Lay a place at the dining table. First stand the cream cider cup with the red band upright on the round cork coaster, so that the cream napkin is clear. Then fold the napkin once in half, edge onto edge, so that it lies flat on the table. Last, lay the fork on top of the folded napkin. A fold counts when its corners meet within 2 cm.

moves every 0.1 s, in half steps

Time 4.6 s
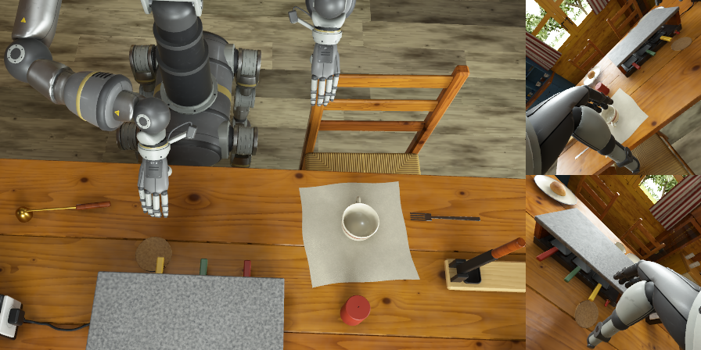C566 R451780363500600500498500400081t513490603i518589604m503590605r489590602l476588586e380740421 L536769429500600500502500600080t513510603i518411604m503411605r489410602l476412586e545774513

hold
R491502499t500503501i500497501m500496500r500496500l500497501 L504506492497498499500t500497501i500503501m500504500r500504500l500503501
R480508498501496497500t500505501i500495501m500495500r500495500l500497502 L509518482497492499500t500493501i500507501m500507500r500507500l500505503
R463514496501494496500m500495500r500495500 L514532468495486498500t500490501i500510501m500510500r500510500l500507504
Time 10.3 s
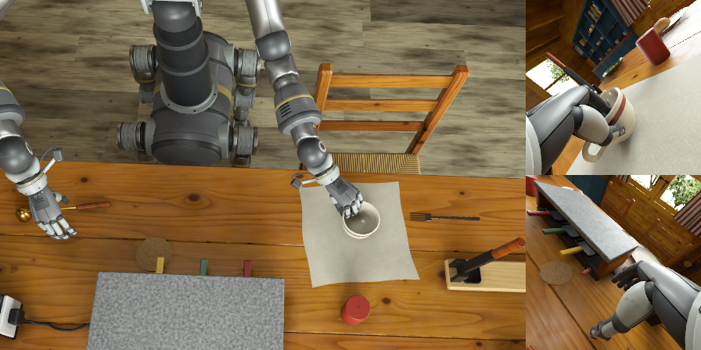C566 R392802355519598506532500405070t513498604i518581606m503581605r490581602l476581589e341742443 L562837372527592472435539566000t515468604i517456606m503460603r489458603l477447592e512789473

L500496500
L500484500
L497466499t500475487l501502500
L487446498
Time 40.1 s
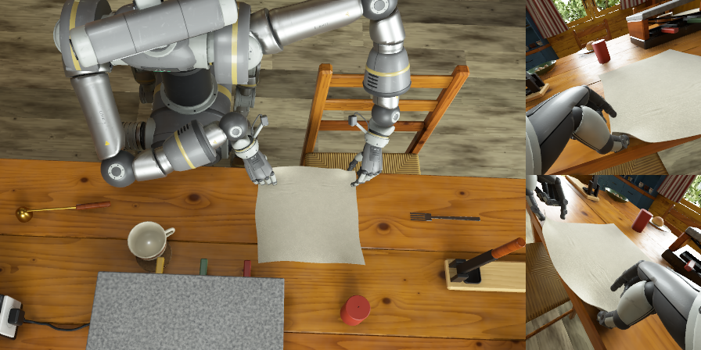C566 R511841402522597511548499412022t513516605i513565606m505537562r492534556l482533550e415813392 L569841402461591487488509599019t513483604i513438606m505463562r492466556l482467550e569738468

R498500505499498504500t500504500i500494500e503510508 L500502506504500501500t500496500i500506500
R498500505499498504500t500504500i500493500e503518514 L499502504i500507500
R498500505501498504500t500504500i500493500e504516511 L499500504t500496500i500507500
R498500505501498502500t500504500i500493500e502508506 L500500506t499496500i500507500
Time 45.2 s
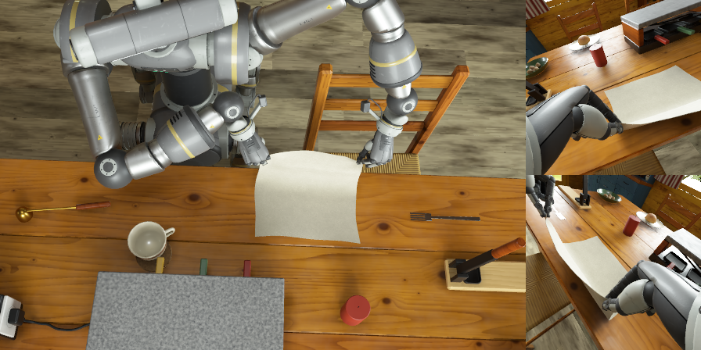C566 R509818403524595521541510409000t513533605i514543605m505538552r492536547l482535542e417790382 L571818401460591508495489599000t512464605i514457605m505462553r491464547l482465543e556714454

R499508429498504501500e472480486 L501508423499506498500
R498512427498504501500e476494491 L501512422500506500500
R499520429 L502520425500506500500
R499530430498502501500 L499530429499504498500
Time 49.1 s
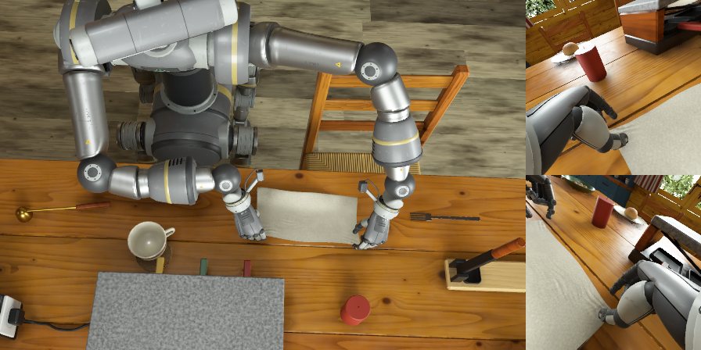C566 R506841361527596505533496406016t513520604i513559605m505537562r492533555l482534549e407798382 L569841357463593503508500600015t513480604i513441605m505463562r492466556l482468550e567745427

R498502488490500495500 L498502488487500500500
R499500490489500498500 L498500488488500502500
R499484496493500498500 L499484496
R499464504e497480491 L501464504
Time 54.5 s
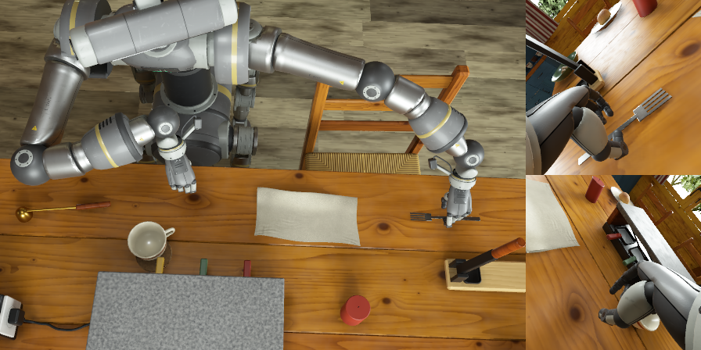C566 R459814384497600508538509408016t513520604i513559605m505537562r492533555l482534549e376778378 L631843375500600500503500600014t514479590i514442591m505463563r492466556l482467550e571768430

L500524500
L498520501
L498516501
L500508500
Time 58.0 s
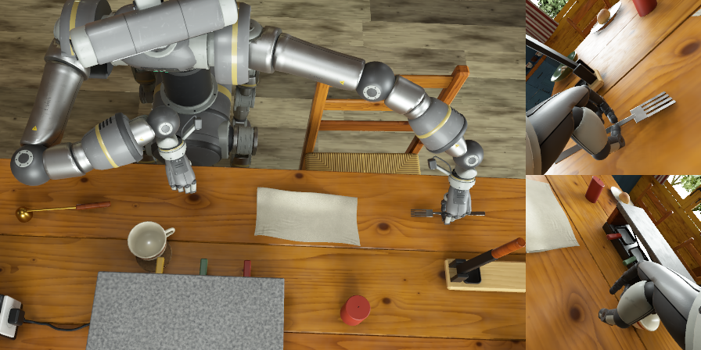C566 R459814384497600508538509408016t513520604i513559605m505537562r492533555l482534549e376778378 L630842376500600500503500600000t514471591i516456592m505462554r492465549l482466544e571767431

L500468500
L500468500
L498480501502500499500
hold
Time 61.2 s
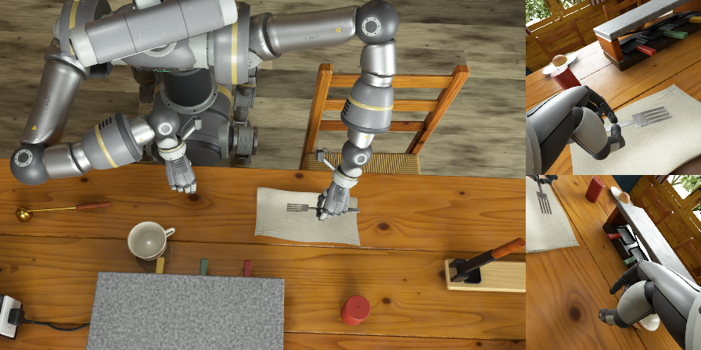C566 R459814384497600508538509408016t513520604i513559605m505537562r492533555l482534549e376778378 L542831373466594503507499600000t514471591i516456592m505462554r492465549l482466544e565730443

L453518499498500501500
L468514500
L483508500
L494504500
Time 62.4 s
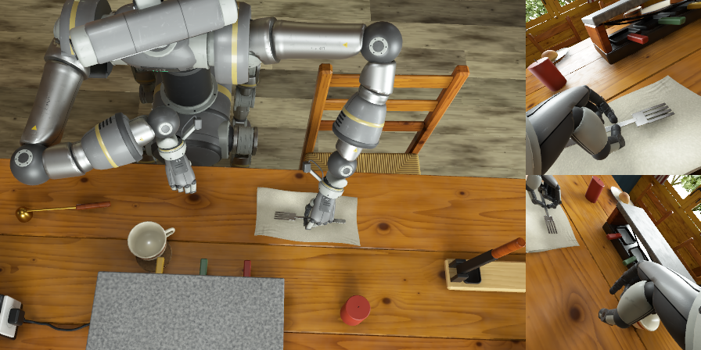C566 R459814384497600508538509408016t513520604i513559605m505537562r492533555l482534549e376778378 L536844371466594503507500600000t514471591i516456592m505462554r492465549l482466544e571744441

L500518500
L500518500
hold
hold
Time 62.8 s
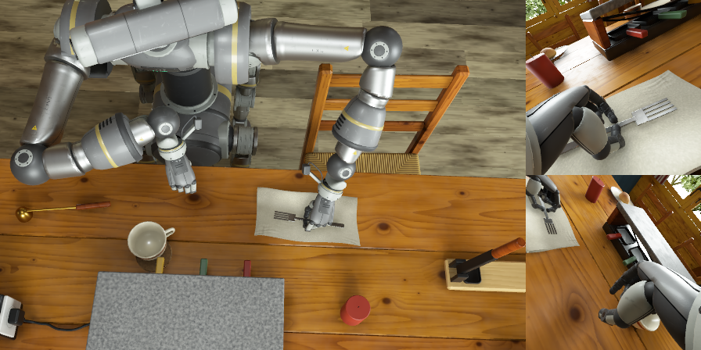C566 R459814384497600508538509408016t513520604i513559605m505537562r492533555l482534549e376778378 L536847371466594503507500600000t514471591i516456592m505462554r492465549l482466544e572748441

hold
L500500500
Li500504498r500499500
Lt500499499i500501499
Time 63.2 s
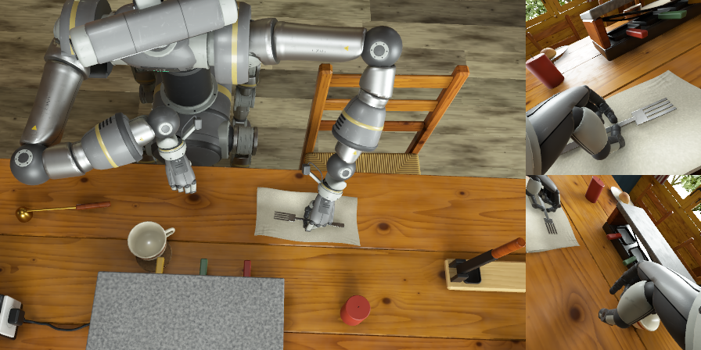C566 R459814384497600508538509408016t513520604i513559605m505537562r492533555l482534549e376778378 L536847371466594503507500600000t514471591i516456592m505462554r492465549l482466544e572748441

Lt500501500i500499500r500501500
Lr500501500
Lt500502500i500499500
Lt500504500i499493500m500501503r500500502l500500501
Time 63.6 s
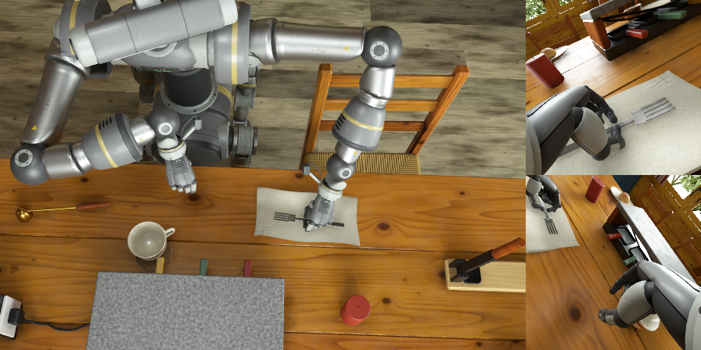C566 R459814384497600508538509408016t513520604i513559605m505537562r492533555l482534549e376778378 L536847371466594503507500600002t514473590i516455592m505462554r492466549l482466544e572748441

Lt500507501i499490500m500501505r500502503l501502503
Lt499509500i498488500m500501506r500501505l500501504
Li499491500m500500505
Lt499503499r500499503l500501502
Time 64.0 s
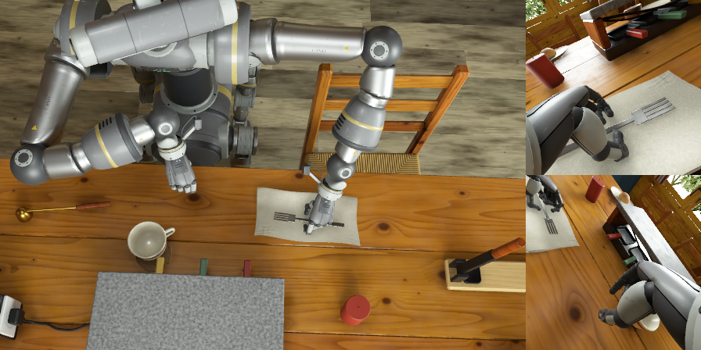C566 R459814384497600508538509408016t513520604i513559605m505537562r492533555l482534549e376778378 L536847371466594503507500600016t514481590i514442592m505463561r492467553l482467548e572748441

Lt500499500r500500501l500501502
Lr500500501l500500501
L500498500m500500501r499500501l500500501
Ll500500501
L500496500
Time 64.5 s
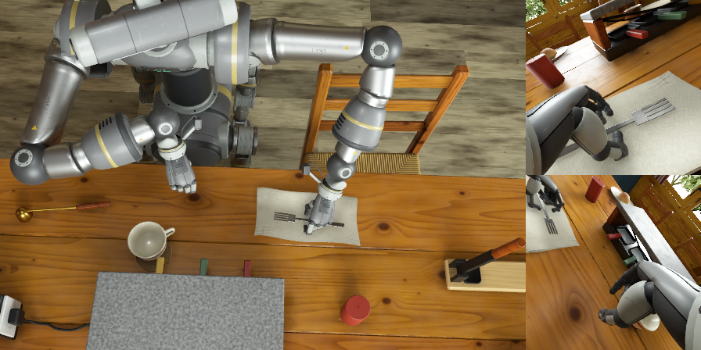C566 R459814384497600508538509408016t513520604i513559605m505537562r492533555l482534549e376778378 L536847371466594503507500600015t514480591i514441592m505463562r491467555l482468549e572748441

L500496500
L500494500
L500486500
L500476500
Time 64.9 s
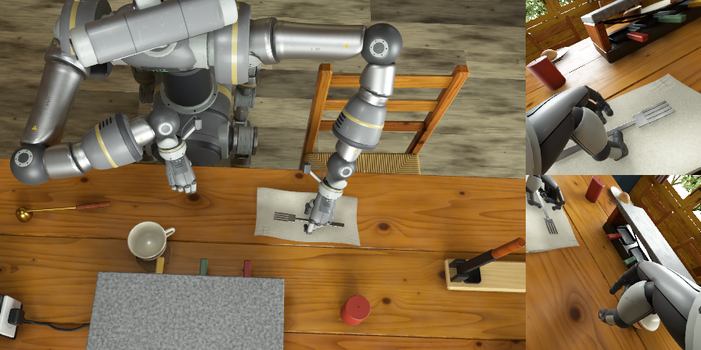C566 R459814384497600508538509408016t513520604i513559605m505537562r492533555l482534549e376778378 L536844371466594503507500600015t514480591i514441592m505463563r491467555l482468550e571746441

L499464503
L499452503
L500436506
L501422515
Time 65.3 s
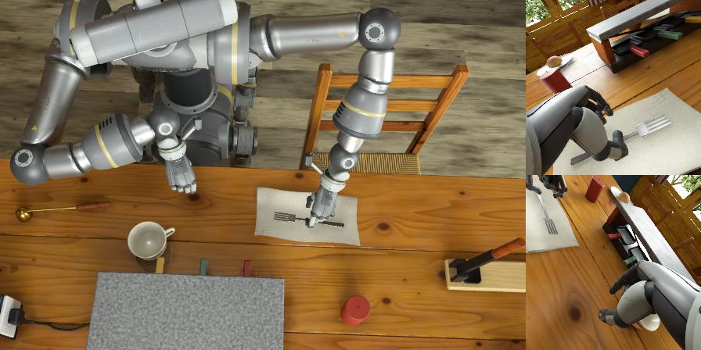C566 R459814384497600508538509408016t513520604i513559605m505537562r492533555l482534549e376778378 L536832372466594502507500600015t514480591i514441592m505463563r491467555l482468550e568735443

L501420521
L501430523
L500450519
L501466515
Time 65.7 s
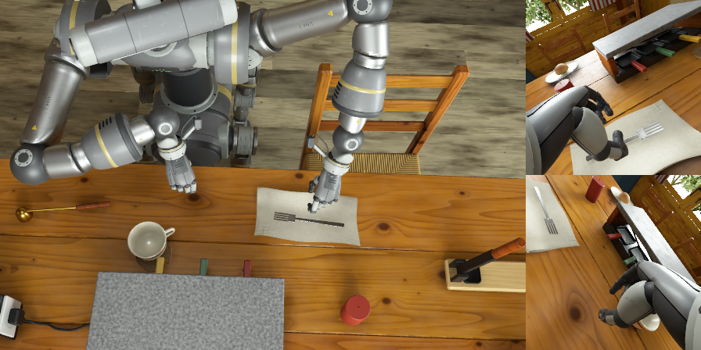C566 R459814384497600508538509408016t513520604i513559605m505537562r492533555l482534549e376778378 L536818376466594502507500600015t514480591i514441592m505463563r491467555l482468550e560719448

L500482506
hold
L500502500
hold
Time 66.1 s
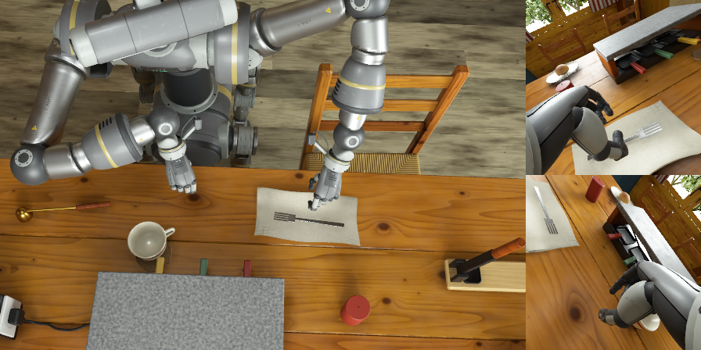C566 R459814384497600508538509408016t513520604i513559605m505537562r492533555l482534549e376778378 L536817377466594503507500600015t514480591i514441592m505463563r491467555l482468550e558717448

hold
hold
hold
hold
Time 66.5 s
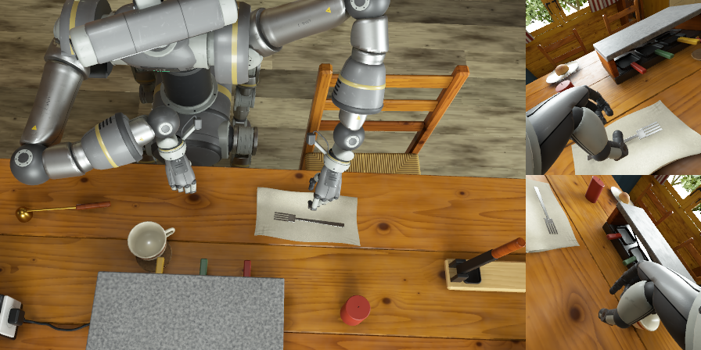C566 R459814384497600508538509408016t513520604i513559605m505537562r492533555l482534549e376778378 L536817377466594503507500600015t514480591i514441592m505463563r491467555l482468550e558717448

hold
hold
hold
hold
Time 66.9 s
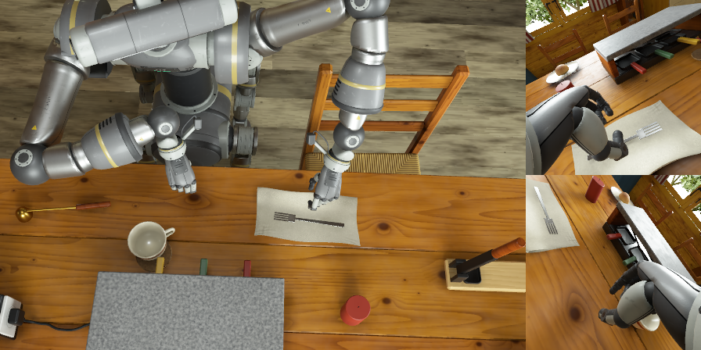C566 R459814384497600508538509408016t513520604i513559605m505537562r492533555l482534549e376778378 L536817377466594503507500600015t514480591i514441592m505463563r491467555l482468550e558717448

done
